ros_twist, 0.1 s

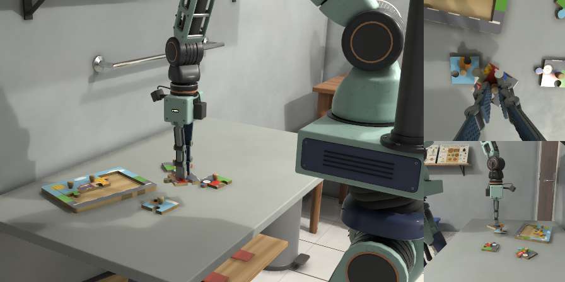R 460 -22 833, 0 0 -100, 18 -98 0, 14. Base. Camera -263 1051 1303, 49 -82 -30, -85 -52 3

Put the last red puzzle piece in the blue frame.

twist: {linear: {x: 0.206, y: 0.091, z: -0.001}, angular: {x: 0.01, y: -0.01, z: -1.40}}
gripper: {position: 0.008}
cmd_vel: {linear: {x: 0.000, y: 0.000}, angular: {z: 0.00}}
